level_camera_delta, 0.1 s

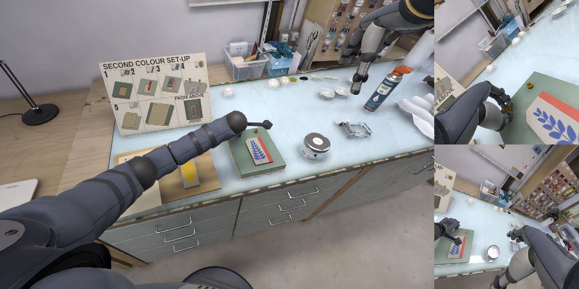R 272 197 355, 0 100 0, 26 0 97, 96, tips 15 -12 123, 21 106 124, 4 106 125, -13 107 122, -28 104 102. L 92 577 536, 5 99 11, -10 11 -99, 7, tips 15 -37 123, 24 -60 125, 6 -59 124, -10 -43 56, -22 -42 51. Base. Camera 620, 0 77 64, 100 0 0

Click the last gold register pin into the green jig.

R500501502500500500500 L499504501499500500493t501490497i499505498m500505498r500501501l500500500 B500500500
